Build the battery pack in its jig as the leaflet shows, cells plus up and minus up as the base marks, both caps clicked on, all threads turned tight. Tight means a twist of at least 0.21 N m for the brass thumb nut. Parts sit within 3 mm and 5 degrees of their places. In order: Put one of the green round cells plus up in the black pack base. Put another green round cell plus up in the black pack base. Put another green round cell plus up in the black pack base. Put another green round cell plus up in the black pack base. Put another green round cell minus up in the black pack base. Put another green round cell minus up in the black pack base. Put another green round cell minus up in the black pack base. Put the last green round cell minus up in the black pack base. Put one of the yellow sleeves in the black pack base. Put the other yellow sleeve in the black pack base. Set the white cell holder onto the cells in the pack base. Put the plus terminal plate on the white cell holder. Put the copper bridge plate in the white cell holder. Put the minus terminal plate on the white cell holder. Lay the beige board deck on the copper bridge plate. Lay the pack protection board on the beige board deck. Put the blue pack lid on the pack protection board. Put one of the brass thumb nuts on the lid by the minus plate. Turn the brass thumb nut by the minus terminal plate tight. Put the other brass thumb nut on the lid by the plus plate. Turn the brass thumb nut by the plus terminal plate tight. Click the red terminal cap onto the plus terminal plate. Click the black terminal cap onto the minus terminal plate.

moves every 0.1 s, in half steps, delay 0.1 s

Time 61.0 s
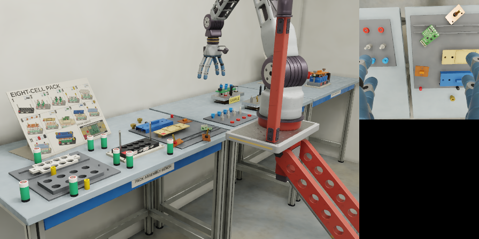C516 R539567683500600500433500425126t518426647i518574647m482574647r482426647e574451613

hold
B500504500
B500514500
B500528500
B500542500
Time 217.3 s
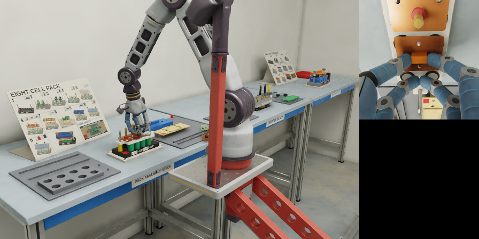C516 R457616606511598513425500566019t519483646i518519646m482507646r482493647e499480568

Rt500498500i500502500m500501499r500499499
Rt500495500i500505500m500506500r500494500
Rt500494500i500507500m500510500r500490500
Rt500496500i500507500m500511501r500488501
Rt500500501i500506501m500508501
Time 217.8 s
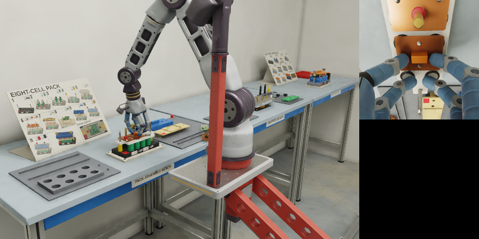C516 R457616606512598513425500566030t519478646i518524646m482514646r482487646e499480568

Rt500502500
R499502499t499500500i500504501
Rt500501500i500497500
Rt500501500i500496500m500501500
hold
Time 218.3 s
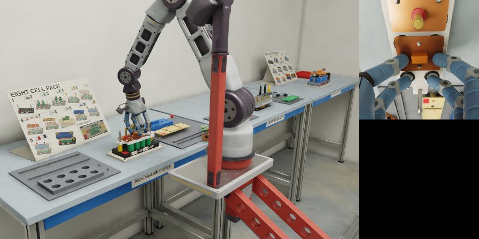C516 R457616606511598513425500566032t518478647i518526646m482519647r482480647e499480568

Ri500495500
R500494500t500502499i500498499m500498499r500502499
R500476500t500506498i500493498m500492497r500507497
R504454501501504501500t500500501i500498500m500501500r500499500
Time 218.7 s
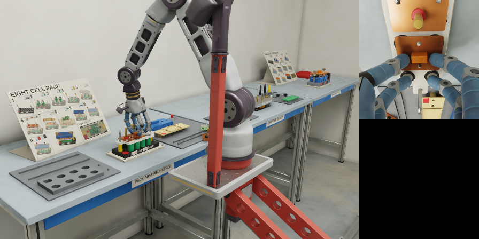C516 R457615606511598513425500566026t518480646i518522646m482519646r482481646e500480568

R514438506501514504500t500498501i500499501
R525438511501528507500
R544458521503548511500m500502501
R561480527501566516500t500503500i500499500m500498500r500502500
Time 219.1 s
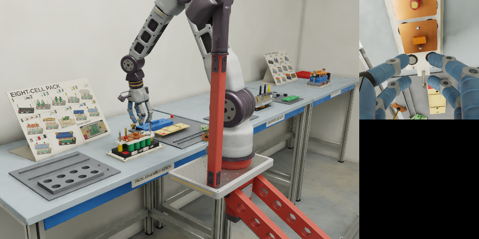C516 R460603607509599513435496576025t518480647i518520646m482520646r482480646e508475564

R571496531501578518500t500501500m500499500r500501500
R572504533501582518500t500506498i500492498m500492498r500508498
R573508534500582517500t500502500i500499500m500498500r500501500
R575508533497582517500t500502500i500499500m500498500r500502500
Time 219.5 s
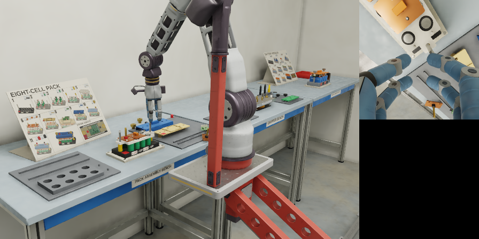C516 R475603614503599510486490599018t518483646i518517646m482517646r482484646e519471564

R573508531496582516500t500506498i500492497m500492497r500508497
R573508531496582516500t500500501i500499501m500500501r500500501
R572508533493582516500t500499501
R575508533491582514500
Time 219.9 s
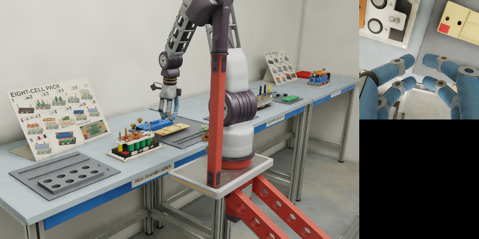C516 R490604620495600507545495589012t518486646i518514645m482513645r482487645e527470565

R572508533490580513500
R573508531490580513500i500501500m500501500r500499500
R572510533487582513500
R573510534486582511500
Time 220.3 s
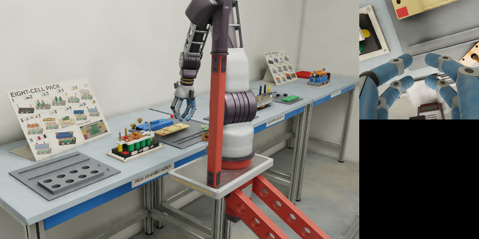C516 R505606627488599504587508549016t518484647i518516647m482516647r482484647e533470569

R573510534484580510500
R572508533484580510500
R571508531482578510500
R566510530482574510500
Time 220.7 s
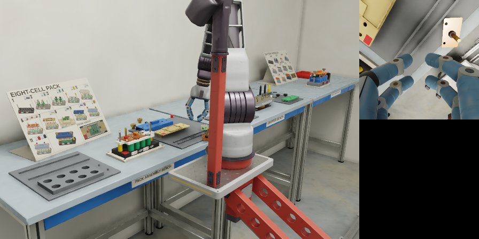C516 R520608634481598502598519491016t518484647i518516647m482516647r482484647e540471575

R554514526486560506500
R538522516489542503500
R521532510493524501500
R510534504
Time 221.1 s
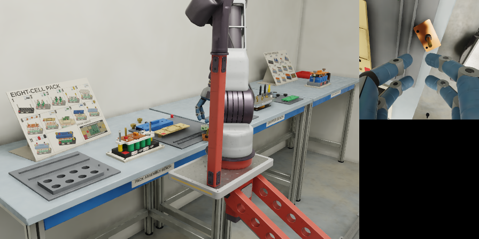C516 R531612638476597500586521453016t518484647i518516647m482516647r482484647e545474582

R503522500500502500500
hold
hold
R500520500499498499500
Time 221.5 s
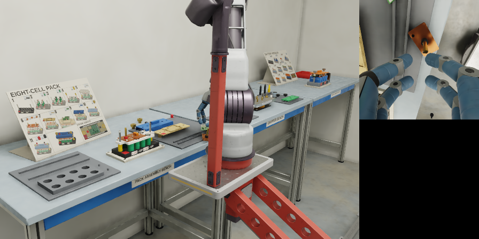C516 R531615638476597500584521451016t518484647i518516647m482516647r482484647e546476586

R503540500499496499500
R503548500
R503540497
R501526499
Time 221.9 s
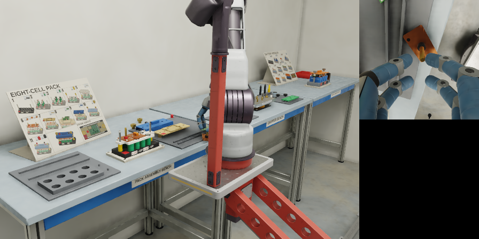C516 R532623638477597499585520452016t518484647i518516647m482516647r482484647e546479592

hold
R500500500
Rt500503500i500498500m500498500r500502500
Rt500506500i500495500m500494500r500505500
Rr500505500
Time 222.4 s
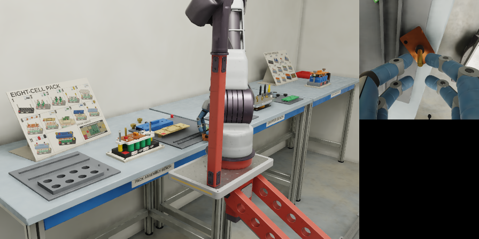C516 R532625638477597499585520452014t518485647i518516647m482516647r482484647e546480595

Rt500506500i500495500m500494500r500505500
Rt500506500i500498500m500494500r500506500
Rt500506500i500500499m500494500r500505500
Rt500500499m500495500r500506500
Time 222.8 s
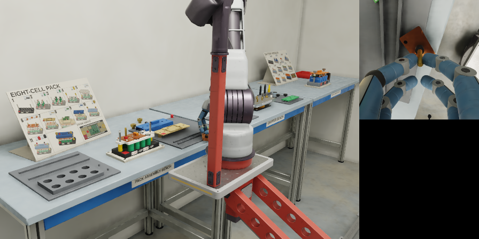C516 R532625638477597499585520452005t518492648i518513647m482509647r482491647e546480595

Rt500503498i500494498m500497498r500503498
Rt500506497i500487496m500493496r500507496
Rt500510496i500485495m500489494r500511494
hold
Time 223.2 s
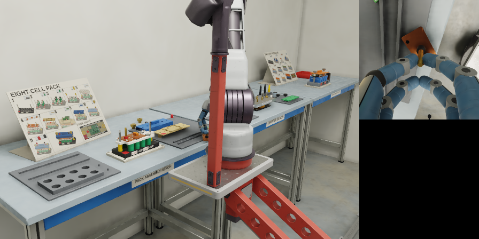C516 R532625638477597499585520452003t518492647i518512647m482506646r482493646e546480595

hold
R496484499500494500500
R492470497503486500500
R479464493510464499500
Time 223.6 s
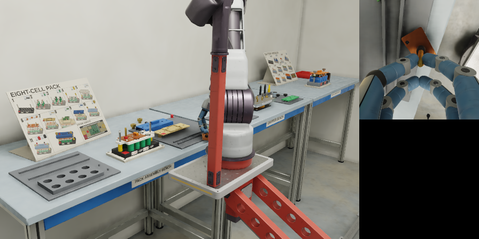C516 R531623638477597498587520455003t518493647i518512647m482505646r482494646e546480594

R465470490516444499500
R452468486520426497500
R448468484521416496500
R445466481521410496500
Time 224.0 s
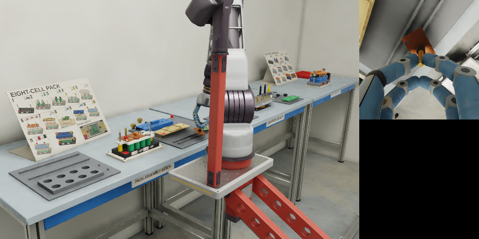C516 R524616635479598500598521497003t518493647i518512647m482505646r482494646e542476586

R445466481521410496500
R445466481520412497500
R446466483518412496500
R445466484520412494500
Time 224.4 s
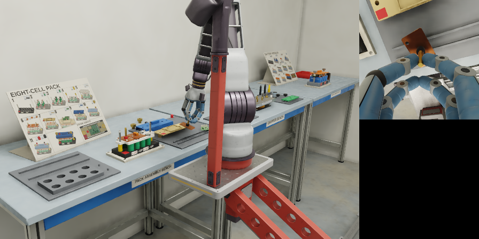C516 R512609632482598503579513559003t518493647i518512647m482505646r482494646e537472577

R443466483520410494500
R445468482517410494500
R446466483516410493500
R446466483517412492500
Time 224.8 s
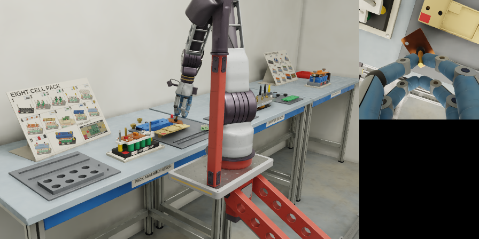C516 R501602628485599505527499596003t518493647i518512647m482505646r482494646e534470569

R443466483517412492500
R445468482514410492500
R445466484513410490500
R446466483514410489500
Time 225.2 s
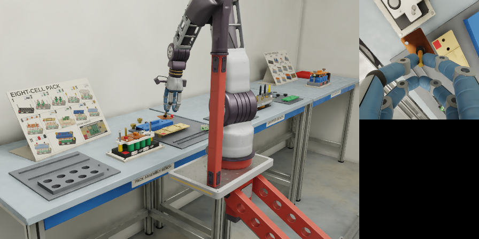C516 R489595625488599508463488592003t518493647i518512647m482505646r482494646e532468562

R445466482514410489500
R443466483511410489500
R443466483511410489500
R445468484510410487500
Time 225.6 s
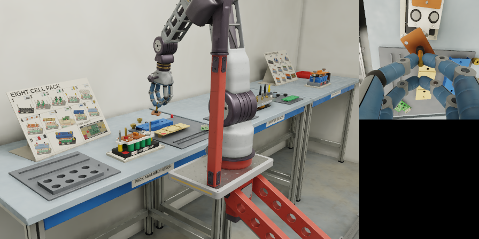C516 R477588621491599511414487549003t518493647i518512647m482505646r482494646e531468558

R446468483510412487500
R451478484509420486500
R456490484509430489500
R465522490506446492500
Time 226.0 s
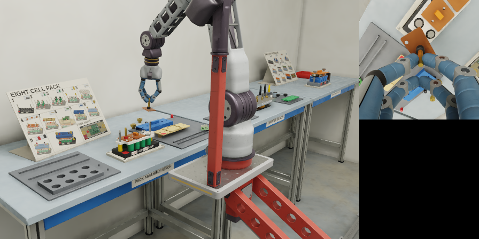C516 R467583618494599513401495491003t518493647i518512647m482505646r482494646e528468557

R477554491503460494500
R486584494501476496500
R494594497501488499500
R497580500
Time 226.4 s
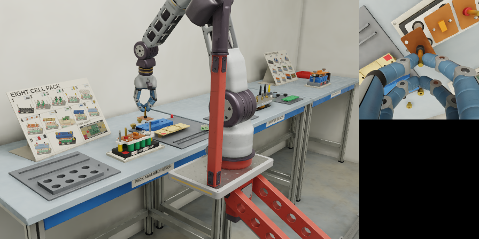C516 R462595617495599514406500466003t518493647i518512647m482505646r482494646e521470561

R501554499
R501526499
hold
R500500500
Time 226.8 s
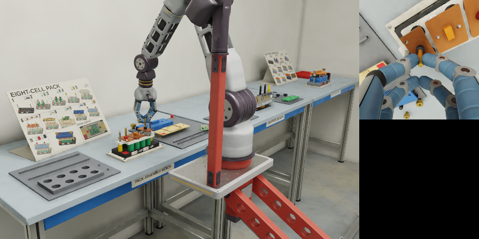C516 R462605617494599514406500465003t518493647i518512647m482505646r482494646e514473567

hold
hold
R500504500499502499500
R499508501499504499500
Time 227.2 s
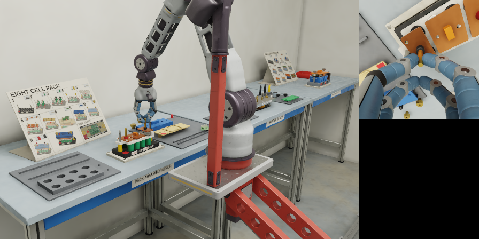C516 R462605617494599514406500465003t518493647i518512647m482505646r482494646e514473567

R499512501499506499500
R500512500
R500512500500502500500
R500512500
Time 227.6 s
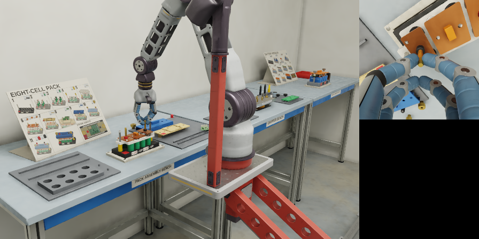C516 R462608617496599513405500468003t518493647i518512647m482505646r482494646e512474568

R500510500
R500506500
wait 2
R500502500t500506497i500490496m500493497r500507497
Rt500502499i500497499m500498499r500502499
Rt500499500i500501500m500501500r500499500
hold
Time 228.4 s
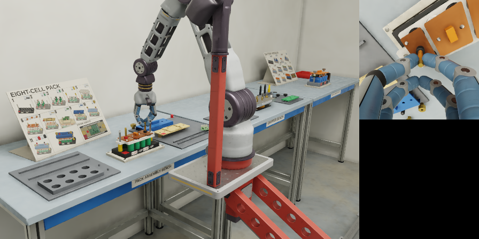C516 R462609617496599514405500468004t518492647i518513647m482506646r482493646e511475569

Rt500499500i500501500m500501500r500499500
Rt500499500i500501500m500501500r500499500
Rt500496500i500503500m500503500r500497500
Ri500504500m500503500
Rt500497500i500502500m500504500
R500496500t500498500i500500499m500503500r500498500
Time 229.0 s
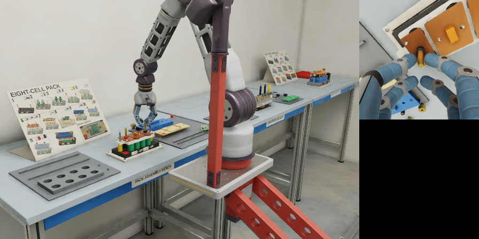C516 R462610617496599514405500468011t518489647i518516647m482509646r482490646e511475569

R500478500i500498499m500503500r500498500
R501460504499502501500i500497500
R510458516499512501500i500497500
R521468533497522503500
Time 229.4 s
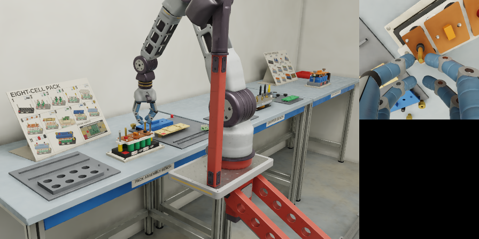C516 R462605617495599513405500469012t518487647i518515646m482512646r482488646e514474567

R535490552494536503500r500499501
R545510571493548504500t500499499i500501500m500502500r500497500
R552526581492556503500t500495499i500505500m500505500r500494500
R555528584493558504500t500492500i500509500m500509500r500491500
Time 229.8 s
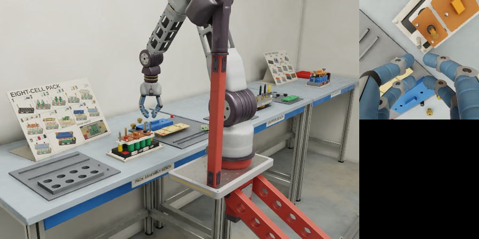C516 R469603627496599511400497492011t518486647i518513647m482513646r482487647e517474571

R555528584492558503500t500489500i500511500m500511500r500489500
R555528584493558501500t500489500i500512500m500512500r500488500
R554528582494558500500t500489500i500512500m500512500r500488500
R552528578496554501500t500489500i500512500m500512500r500488500
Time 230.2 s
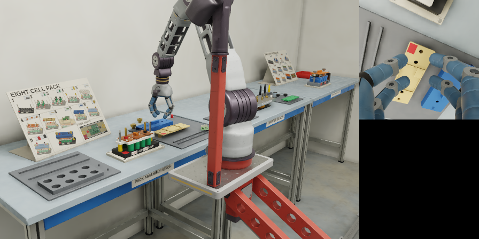C516 R480608644497600506406495534032t518475646i518524647m482524646r482476646e518479584

R544530567496546501500t500489500i500512500m500512500r500488500
R534534551497534500500t500488500i500512500m500512500r500488500
R518538530499520499500t500489500i500512500m500512500r500488500
R510538513500510500500t500492500
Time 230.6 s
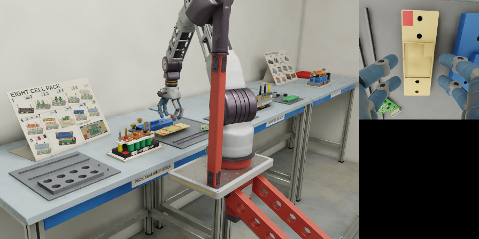C516 R490615658498600503423496563060t518462646i518538647m482538646r482462646e519485596

R503524503
R500508500500500500500
hold
hold
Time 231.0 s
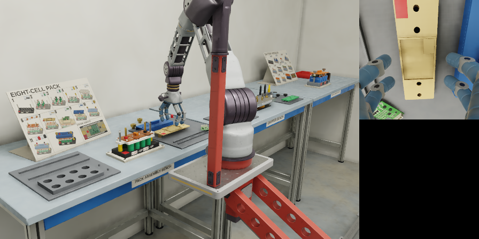C516 R491620660498600503426497567075t518454646i518546647m482546646r482454646e519488600

R501520499499498499500
R503542500497498497500
R501552501
R500544500
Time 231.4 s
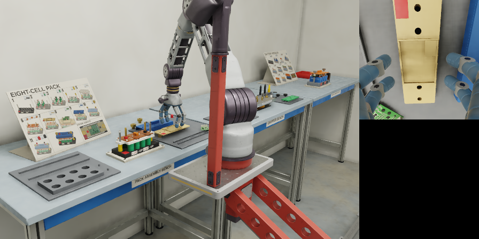C516 R491624659499600501425498566076t518454646i518546647m482546646r482454646e517490602

R500528500
hold
hold
Rt500502500i500498500m500498500r500502500
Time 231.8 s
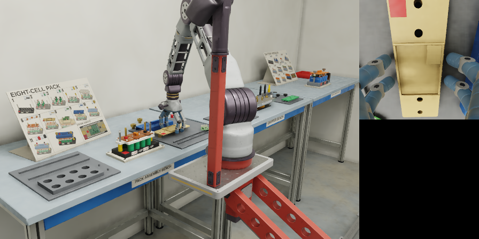C516 R491630660499600501425498566076t518454646i518546647m482546646r482454646e516493606

Rt500505500i500495500m500495500r500505500
Rt500505500
Rt500505500i500495500m500495500r500505500
Rt500505500i500495500m500495500r500505500
Rt500505500i500495500m500495500r500505500
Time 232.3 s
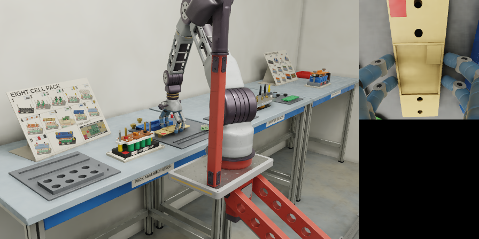C516 R491630660499600501425498566065t518460646i518541647m482541646r482459646e516493606

Rt500500501i500499500m500499500r500505500
Rt500507499i500489499m500489499r500511499
Rt500516497i500477496m500477496r500522496
Rt500523495i500467492m500467492r500532492
Rt500522495
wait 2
R500476500
R499448499
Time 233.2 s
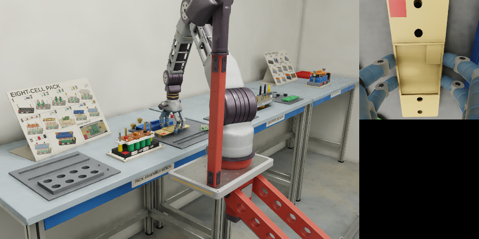C516 R491630660499600501425499566060t518462647i518538647m482538646r482462646e516493606

R494420494
R483410486
R459414465
R435432443499500499500
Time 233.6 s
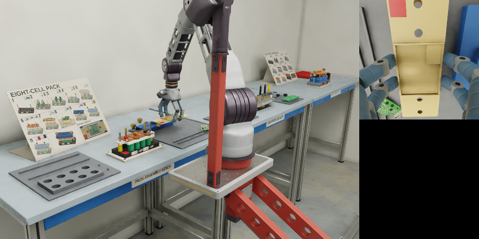C516 R489614657499600502425498566060t518462647i518538647m482538646r482462646e519486597

R417452425
R408466416
R405476411
R404478412
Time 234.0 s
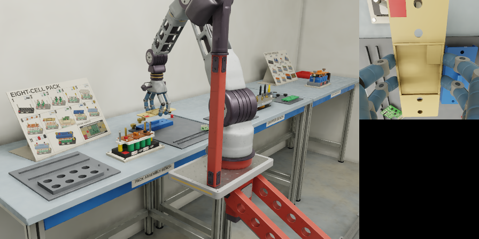C516 R471604642500600501425499566060t518462647i518538647m482538646r482462646e515480585

R404478412
R404476412
R404476412
R407478415
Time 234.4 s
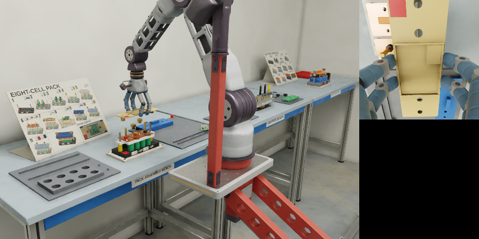C516 R451599623500600501425499566060t518462647i518538647m482538646r482462646e508478575

R415482423
R428488433499500499500
R451504456
R475520477
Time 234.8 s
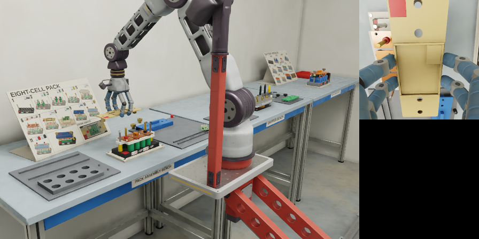C516 R434596608501600501425500566060t518462647i518538647m482538646r482462646e501479568

R492518494
R499506499499500501500
R500500500
hold
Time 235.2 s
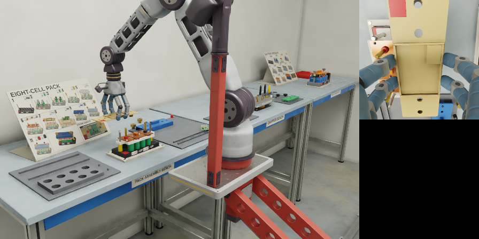C516 R432599607500600500425500566060t518462647i518538647m482538646r482462646e498481568

R504500499
R524500496
R550502493
R578502487
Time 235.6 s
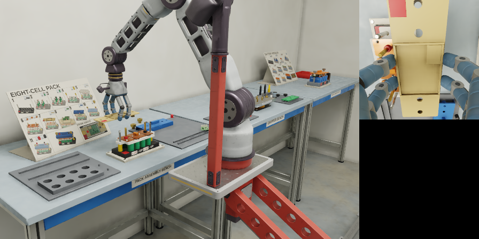C516 R435599606500600500425500566060t518462647i518538647m482538646r482462646e499480568

R593506483499500501500
R579510486
R551514492
R524510496
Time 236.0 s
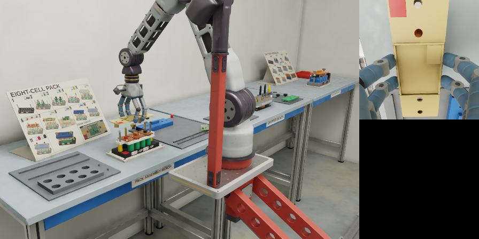C516 R452601603499600500425499566060t518462647i518538647m482538646r482462646e509474564

hold
hold
hold
R500502500
R500508500
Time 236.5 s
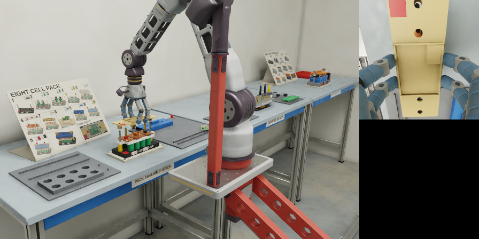C516 R454602603499600500425500566060t518462647i518538647m482538646r482462646e510474564

R499512501
R499512501501498499500
R500510500
R500512500
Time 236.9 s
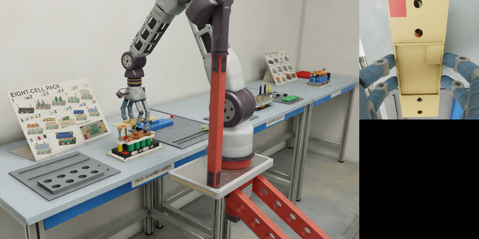C516 R454604603500600500424500565060t518462647i518538647m482538646r482462646e509475565

R500514500
R500516500
R500498500
hold
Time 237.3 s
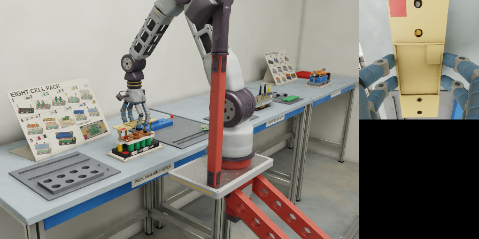C516 R454606603500600500424500565060t518462647i518538647m482538646r482462646e508475566

hold
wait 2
R500500503
R500496500
R501486496
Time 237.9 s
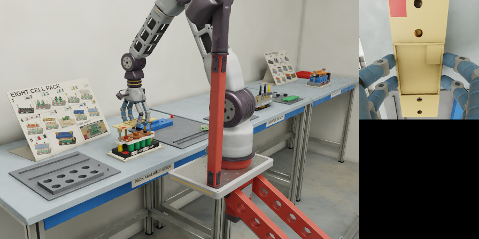C516 R454605603500600500424500565060t518462647i518538647m482538646r482462646e508475565

R504476487
R514476463
R521482439500500503500
R526488424
